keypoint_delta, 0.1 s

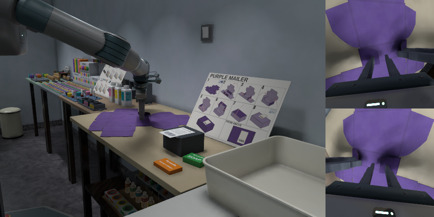R -107 342 1353, -2 93 37, 4 37 -93, 40. L -113 341 1464, 2 93 -37, 4 -37 -93, 40. Base. Camera 386, 0 22 98, 100 0 0

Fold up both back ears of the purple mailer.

R500510503500500501500500501 L500510497500500499500501499 B500500500
